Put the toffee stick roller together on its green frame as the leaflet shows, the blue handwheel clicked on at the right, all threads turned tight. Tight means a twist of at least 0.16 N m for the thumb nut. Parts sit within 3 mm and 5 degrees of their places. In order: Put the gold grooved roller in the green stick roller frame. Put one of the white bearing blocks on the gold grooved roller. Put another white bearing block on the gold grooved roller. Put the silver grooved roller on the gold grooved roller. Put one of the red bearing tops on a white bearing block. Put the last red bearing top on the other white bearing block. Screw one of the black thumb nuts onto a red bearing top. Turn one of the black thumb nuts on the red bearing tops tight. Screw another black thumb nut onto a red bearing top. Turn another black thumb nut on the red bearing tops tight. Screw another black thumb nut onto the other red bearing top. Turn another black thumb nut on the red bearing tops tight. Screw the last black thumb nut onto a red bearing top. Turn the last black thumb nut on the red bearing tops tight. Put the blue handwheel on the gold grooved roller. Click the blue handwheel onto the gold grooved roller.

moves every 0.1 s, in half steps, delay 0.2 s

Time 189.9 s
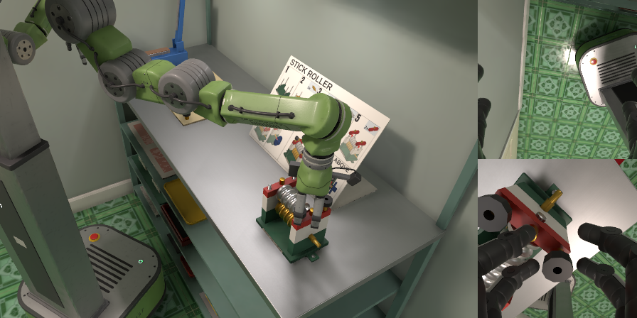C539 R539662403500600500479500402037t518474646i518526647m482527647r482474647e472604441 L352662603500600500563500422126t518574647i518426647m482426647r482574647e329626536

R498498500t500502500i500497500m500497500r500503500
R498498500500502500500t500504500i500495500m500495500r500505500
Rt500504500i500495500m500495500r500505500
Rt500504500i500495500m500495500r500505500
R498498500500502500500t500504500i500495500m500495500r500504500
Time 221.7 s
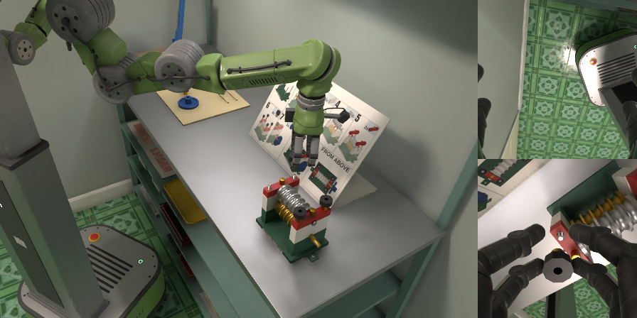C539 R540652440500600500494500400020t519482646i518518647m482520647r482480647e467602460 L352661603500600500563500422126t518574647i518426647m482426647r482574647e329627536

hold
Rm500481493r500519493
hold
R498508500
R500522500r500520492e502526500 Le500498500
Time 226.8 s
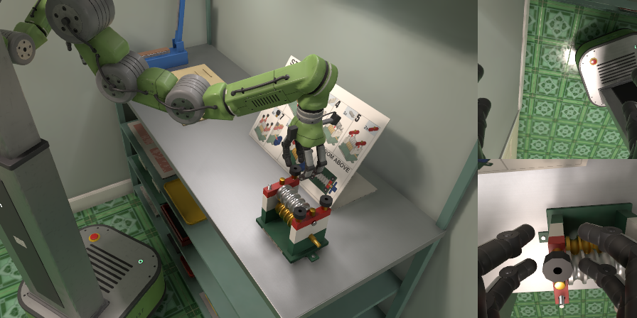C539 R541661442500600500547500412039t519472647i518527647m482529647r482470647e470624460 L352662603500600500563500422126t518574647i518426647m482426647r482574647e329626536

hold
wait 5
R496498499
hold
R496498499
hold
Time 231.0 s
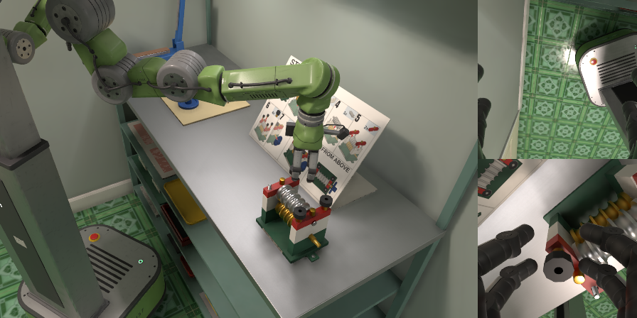C539 R541662439500600500486500401040t519472646i518528647m482528647r482472647e467608459 L352662604500600500563500422126t518574647i518426647m482426647r482574647e329626535

Rt500508500i500495500m500492500r500506500
Rt500505500i500495500m500490500
R498500500500502500500t500505500i500495500m500495500r500506500
Rt500504500i500494500m500496500r500505500
R497498497500508500500t500503499i500495498m500495498r500505498
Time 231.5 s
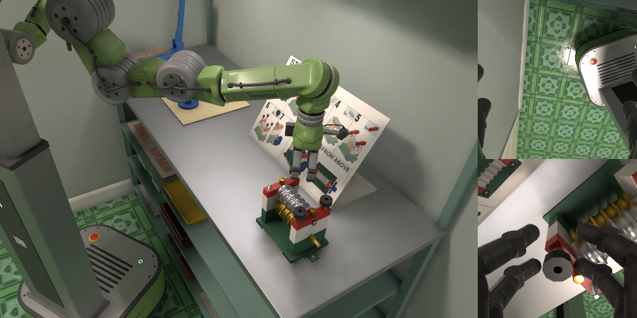C539 R541662439500600500486500401032t519477647i518525647m482524647r482476647e467608459 L352662603500600500563500422126t518574647i518426647m482426647r482574647e329626535

R496498493500548500500t500510496i500484494m500482494r500517494
R493498486500590500500t500517492i500474488m500471487r500528487
R489498485500612498500t500516493i500476489m500470487r500529487
R485498486500616498500t500508496i500488494m500473488r500526488
R482496490500616500500t500490505i500515507m500499501r500502501
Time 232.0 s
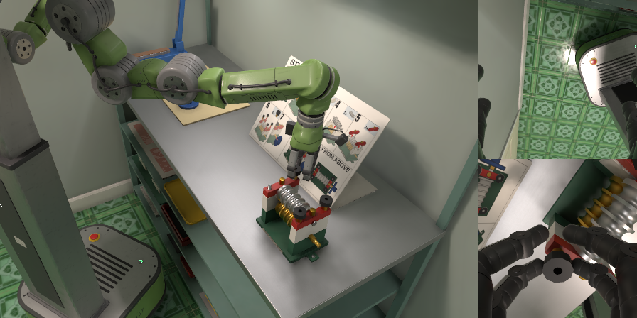C539 R540662438500600500453500412003t519489643i518508642m482519646r482480646e467610459 L352662603500600500563500422126t518574647i518426647m482426647r482574647e329626535

R481496491500616500500
R481498495500616500500r500503500
R480500499502616500500m500497499r500504499
R481500504502616500500m500496499
R482500508500618502500m500495499r500505498
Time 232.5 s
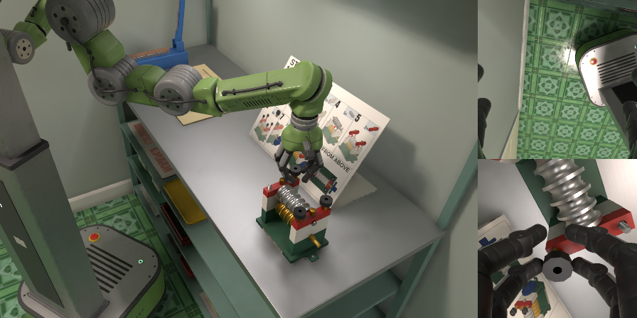C539 R536662435501600500400501500017t519483646i518516646m482521647r482479648e464617458 L352662603500600500563500422126t518574647i518426647m482426647r482574647e329626535

R483498510500618502500m500495499r500506498e494510507
R487498513500616500500e490498508
R490498516502616500500m500494498r500507498e492496508 Le501510502
R492500517502616500500e496498507
R496498516500616500500m500493498r500508498e500500508
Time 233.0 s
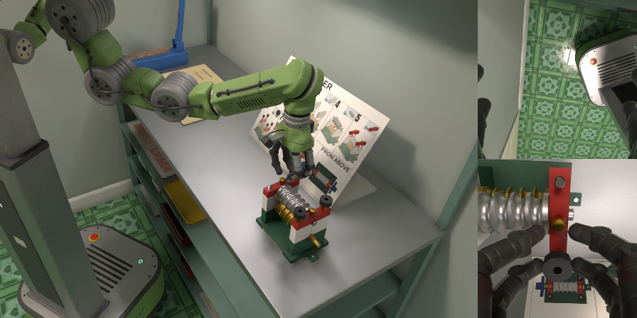C539 R533662438500600499454501589020t519482646i518518647m482521647r482479647e462622459 L352661603500600500563500422126t518574647i518426647m482426647r482574647e329626535

R500498516500618500500e504498509
R505498515502618500500r500509497e505498505
R507498514502618500500m500492498e509498504
R510498511500616500500e510498502
R512498509500616500500m500491497r500509497e512498503
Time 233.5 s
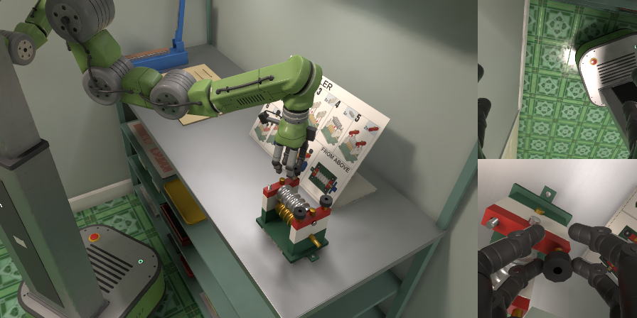C539 R533662442500600500557500582020t519482646i518518647m482520647r482480647e461621461 L352662603500600500563500422126t518574647i518426647m482426647r482574647e329627536

R513498505500616500500r500510497
R515498499500618498500m500490497e515502497
R515498495500618498500
R514496493500618498500m500489497
R513496489500618500500r500511497
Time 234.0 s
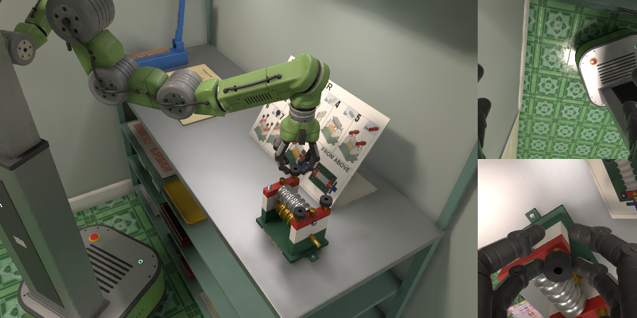C539 R537662444500600500599500488020t519482646i518518647m482520647r482480647e465621461 L352662603500600500563500422126t518574647i518426647m482426647r482574647e329627536

R509498488500608500500m500488496r500511496
R504498493500568498500
R499496498500524498500m500488496r500512496
hold
Rm500487496r500513496
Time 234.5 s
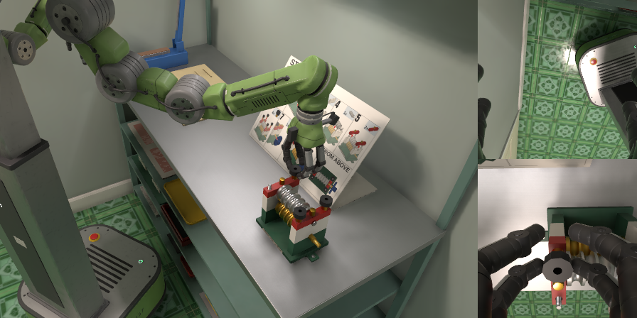C539 R540662442500600500549500413020t519482646i518518647m482520647r482480647e470624460 L352661603500600500563500422126t518574647i518426647m482426647r482574647e329627536

Rt500497500i500503500m500490496r500510496
Rt500492500i500509500m500496497r500504497
Rt500492500i500508500m500497497r500502497
Rm500498497r500501497
R498496500500496500500m500499498r500500498
R496496501500482500500m500499499r500499499
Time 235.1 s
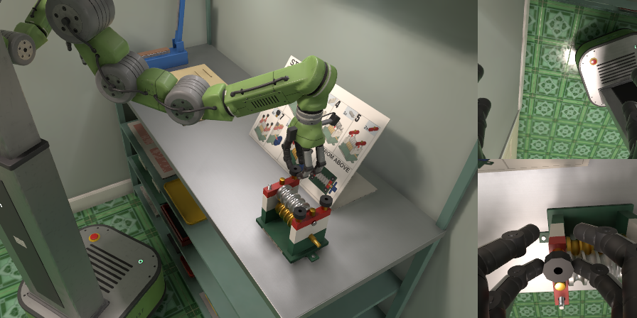C539 R540662442500600500548500412033t519476647i518524647m482521646r482480646e470624460 L352662603500600500563500422126t518574647i518426647m482426647r482574647e329627536

R493496504500460500500m500500499r500499500
R488498507500426500500m500501500r500498500
R485498511500396500500m500502501r500497501
R482500508500382500500m500503501r500496502
R479500503500380500500m500503501
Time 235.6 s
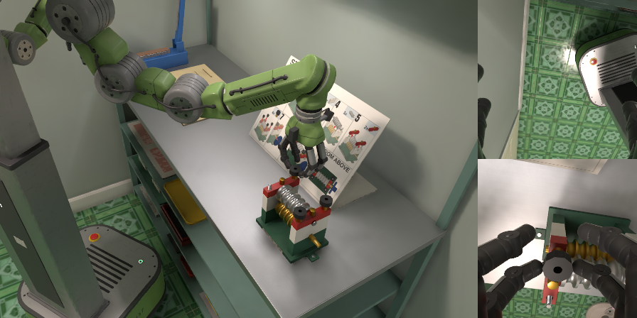C539 R540662443500600500572500431037t519474646i518526647m482522645r482478645e468623460 L352662603500600500563500422126t518574647i518426647m482426647r482574647e329627536

R478498499500380500500m500503501
R481498495500380500500
R481498491500380500500
R482498490500380500500
R485498486500380500500
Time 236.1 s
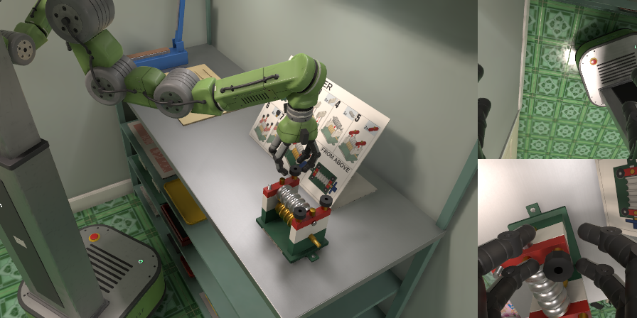C539 R535662444500600500594500534037t519474646i518526647m482526646r482474647e463621462 L352662603500600500563500422126t518574647i518426647m482426647r482574647e329627536

R490498483500380500500
R494498482498380500500
R496498481498380500500
R500498482500380500500
R504498482500380500500
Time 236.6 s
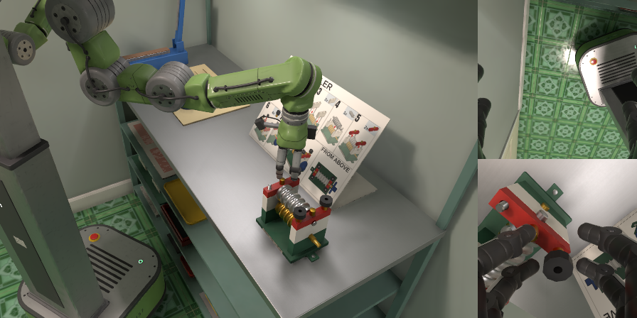C539 R532662440500600500510500599037t519474646i518526647m482526646r482474647e459616461 L352662603500600500563500422126t518574647i518426647m482426647r482574647e329627536

R508498485498380500500
R511496486498378500500e512484495
R512496491500380500500e516490493
R514498495500380500500e516496493
R515498499500380498500e515498497
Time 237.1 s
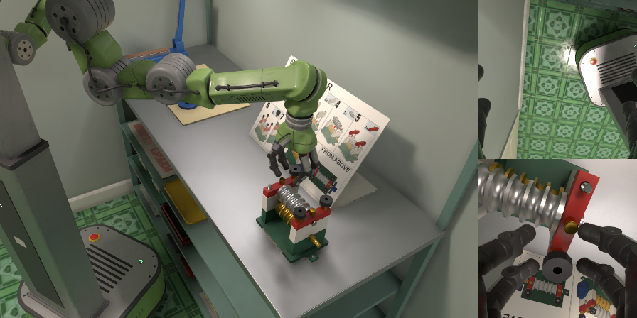C539 R534662436500600500415500552037t519474646i518526647m482526646r482474647e461610459 L352662603500600500563500422126t518574647i518426647m482426647r482574647e329627536

R516498502500380498500e515498499
R515496506500380498500e514502501 Le500498500
R510498509500388498500e512500503
R505498505500430498500e506502501
R500498502500474500500
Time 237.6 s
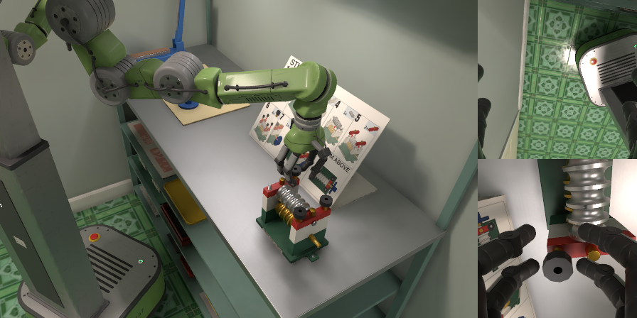C539 R539662436500600500416500446037t519474646i518526647m482526646r482474647e466609458 L352662603500600500563500422126t518574647i518426647m482426647r482574647e329627536

hold
hold
Rt500502500i500497500m500498500r500503500
Rt500505500i500495500m500496500r500505500
Ri500495500
R497498497500504498500t500505500i500495500m500496500r500505500
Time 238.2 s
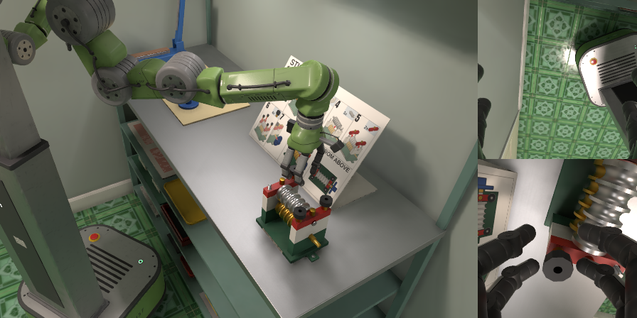C539 R540662437500600500436500423036t519474646i518526647m482526646r482474647e467609458 L352662603500600500563500422126t518574647i518426647m482426647r482574647e329627536

R495498497500518498500t500504500i500496500m500496500r500505500
R493498494500538500500m500496500
R487500493500572500500t500505498i500491497m500492498r500509497
R483500492500604500500t500512495i500482492m500481493r500520492
R481500493500618500500t500515493i500477489m500475489r500526488
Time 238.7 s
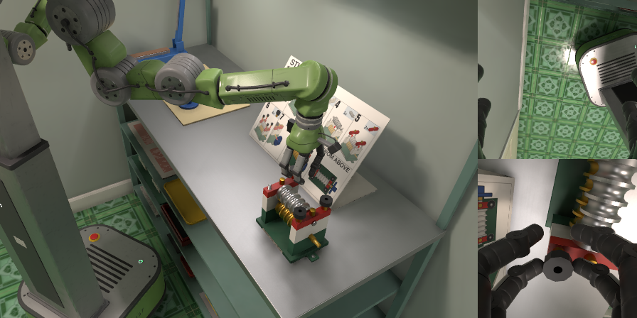C539 R539662436500600500426500433022t519481646i518519647m482521647r482479647e466610458 L352662603500600500563500422126t518574647i518426647m482426647r482574647e329627536

R480498497500620500500t500510496i500485493m500478491r500523490
R479498501500620500500t500491504i500513506m500498500r500501500
R480498506502620500500m500498501
R481498510502620500500m500497501r500502501
R485498513501620502500
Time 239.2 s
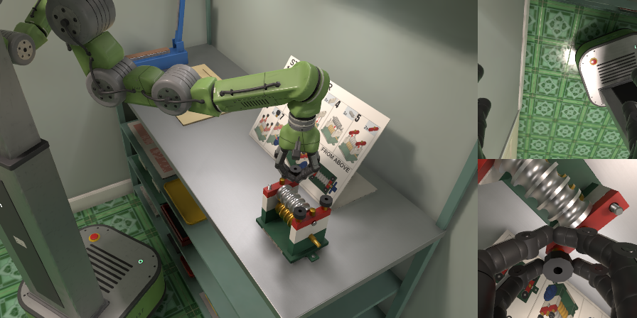C539 R535662435501600500405501530000t519490643i518504641m482520646r482480646e463617458 L352662603500600500563500422126t518574647i518426647m482426647r482574647e329627536

R489498514501620502500m500495500r500505500e494508507
R492500515500620502500m500495499r500506499e492498508
R496500518500620500500r500506498e494498509
R500500518500620500500m500494498r500506498e498500508
R505500515502622500500m500493498e503498505
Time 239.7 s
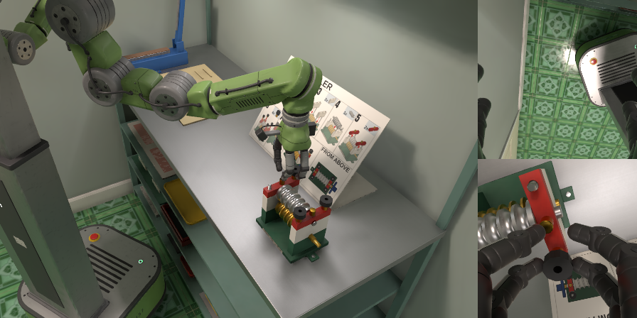C539 R532662439500600500486500599019t519482646i518517646m482521648r482479648e461621460 L352662603500600500563500422126t518574647i518426647m482426647r482574647e329627536

R507500514502622500500r500507497e507500504
R509500512500620500500r500508497e512504503
R512498509500620500500m500492497e514502501 Le500498500
R515498506500620500500
R516498502502622499500m500491497r500509497e515500497
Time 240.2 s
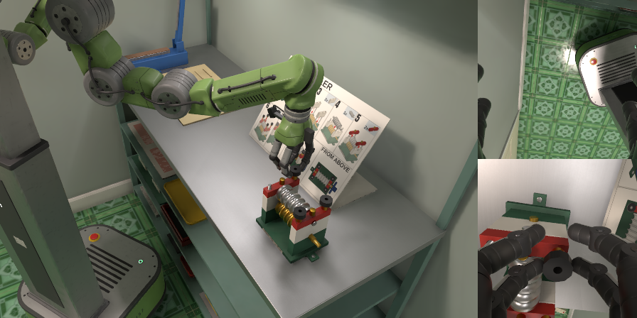C539 R534662443500600500583500556019t519482646i518517646m482520648r482480647e462622462 L352662603500600500563500422126t518574647i518426647m482426647r482574647e329627536

R515498495500622498500
R514498493500620498500r500510497
R511498490500620498500m500491497r500511497
R509498488500612498500
R504498491500570500500m500490497r500511497
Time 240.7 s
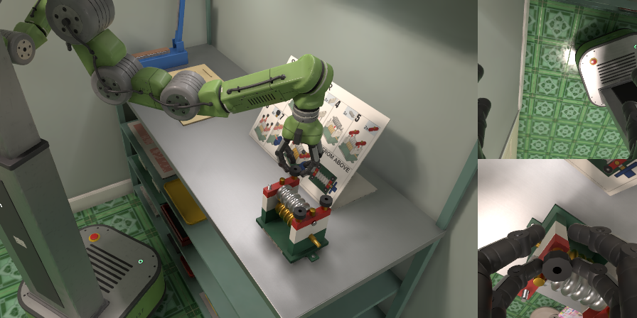C539 R539662443500600500586500450019t519482646i518517646m482520647r482479647e468623461 L352662603500600500563500422126t518574647i518426647m482426647r482574647e329626535

R499496496500526500500r500512497
Rm500489497
hold
R498498500t500496500i500504500m500492496r500509496
Rt500491500i500509500m500498497r500503496
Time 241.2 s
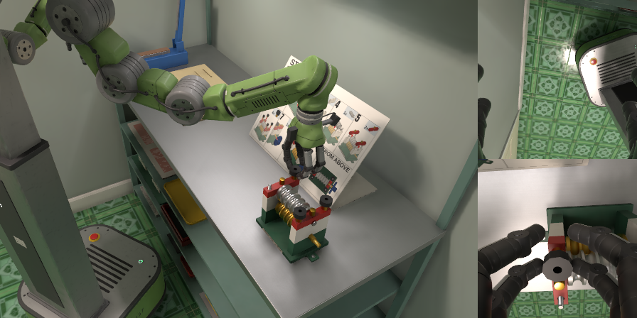C539 R540662442500600500548500412019t519482646i518517646m482520647r482480647e470625460 L352662603500600500563500422126t518574647i518426647m482426647r482574647e329626536

Rm500499497r500502496
Rm500500498r500501497
Rm500500499r500501499
Rm500501500r500500499
R496496501500490500500m500502500r500499500
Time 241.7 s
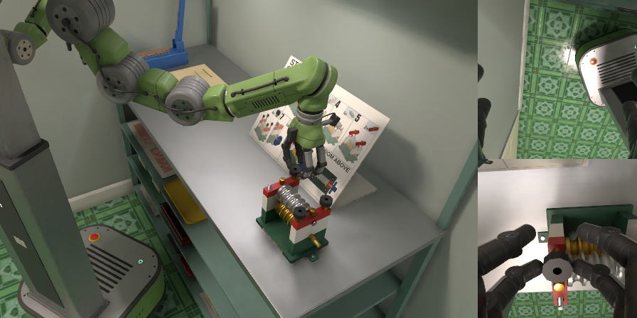C539 R540662442500600500548500412036t519473646i518526646m482521645r482478645e470625460 L352661603500600500563500422126t518574647i518426647m482426647r482574647e329626536

R492498506500452500500m500503501r500499501
R488498509500412500500m500504501r500498501
R484498508500390500500r500497501
R482498508500386500500m500502501r500497501
R481498504500384500500
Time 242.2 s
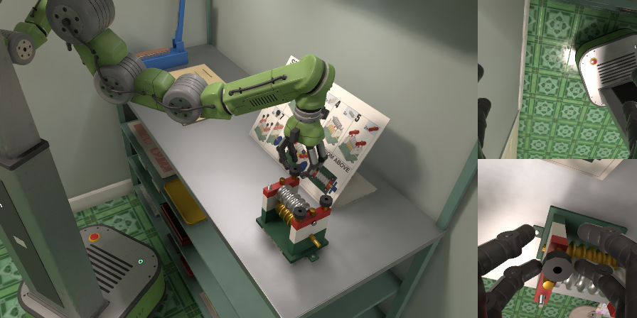C539 R539662443500600500581500442037t519473646i518526646m482525646r482477645e468624461 L352662603500600500563500422126t518574647i518426647m482426647r482574647e329626536

R480498499500384500500m500501501
R479498495500384500500
R481498493500384502500
R484498490500384502500
R487498487500386500500
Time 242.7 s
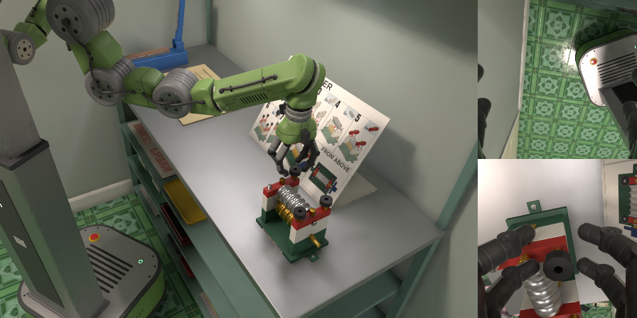C539 R534662444501600500590499544037t519473646i518526646m482527647r482474646e463621462 L352662603500600500563500422126t518574647i518426647m482426647r482574647e329626535

R489500485500386500500
R492498482500384500500
R494498480500384500500
R498498481500386500500
R504498484500386500500
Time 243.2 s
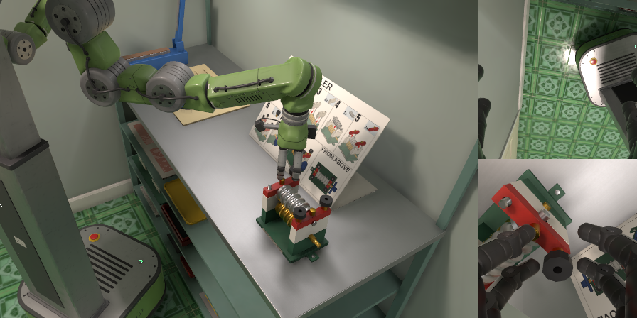C539 R532662440500600500503500600037t519473646i518526646m482527647r482474646e460616461 L352662603500600500563500422126t518574647i518426647m482426647r482574647e329626536

R508496485498384500500e505470495
R509498488498384500500e510482494
R511498488500384498500e512492495
R512500493500386500500e514498495
R515496495500386498500e515498495
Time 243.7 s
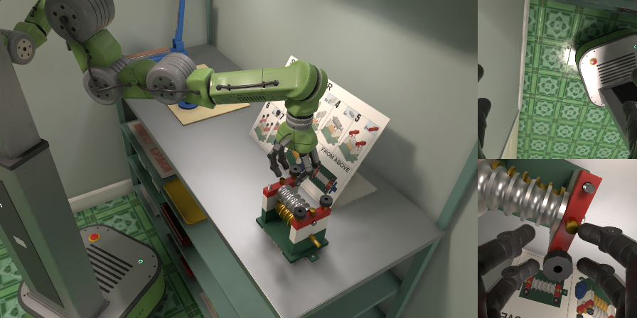C539 R534662436500600500414500551037t519473646i518526646m482527647r482474646e461610459 L352662603500600500563500422126t518574647i518426647m482426647r482574647e329626536

R514498501500384498500e515500497
R514496503500384498500e514496501
R513496507498384500500e514498503
R510498509498394500500e509496504
R504498507500432498500
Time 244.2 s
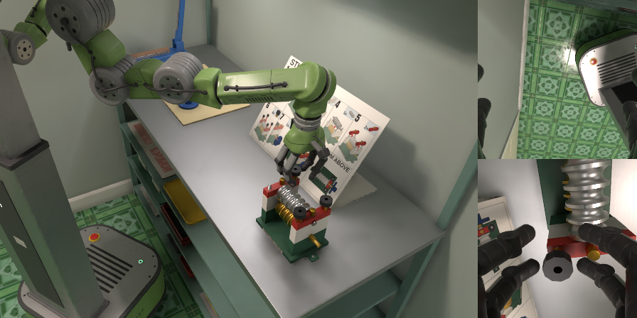C539 R539662436500600500414500448037t519473646i518526646m482527647r482474646e465609458 L352661603500600500563500422126t518574647i518426647m482426647r482574647e329626536

hold
hold
R496498499500500500500
hold
R498498500
Rt500502500i500498500m500497500r500502500
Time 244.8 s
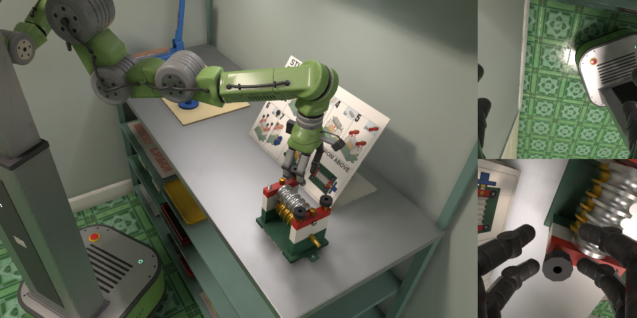C539 R540662437500600500442500418037t519473646i518526646m482527647r482474646e466608458 L352662603500600500563500422126t518574647i518426647m482426647r482574647e329626535

Rt500504500i500496500m500495500r500504500
Ri500496500m500495500
R498498500500502500500t500504501i500496501m500495500r500504501
R498498500500506500500t500504501i500496501m500495500r500504501
R495498497500522500500t500504500i500495500r500504500
R493498494500544500500t500503499i500495498m500494498r500505498
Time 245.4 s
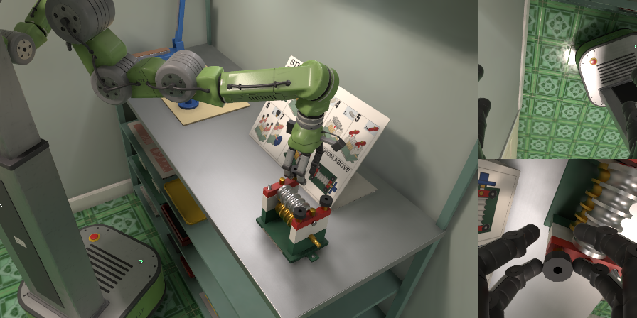C539 R540662437500600500441500419028t519478647i518522647m482522647r482478647e466608458 L352662603500600500563500422126t518574647i518426647m482426647r482574647e329626536

R488498491500576500500t500507497i500488495m500485495r500513495
R484498490500604500500t500511495i500483492m500479491r500520492
R481498493500618500500i500486494r500519492
R478496497500620500500t500505498i500493497m500481492r500518493
R479496501500622500500t500492504i500513506m500498500r500502500
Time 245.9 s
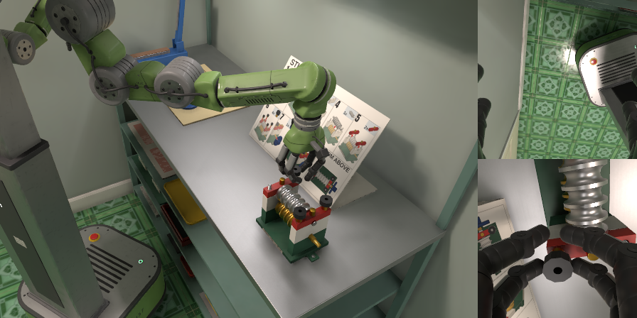C539 R538662435500600500404500471003t519489643i518507641m482520647r482480646e465612458 L352662603500600500563500422126t518574647i518426647m482426647r482574647e329626536

R480498506500620500500
R482496508500620500500
R485498513500622500500m500496499r500504500
R488498516502620500500m500495499e494516507
R490498516502620500500r500505499e494504507
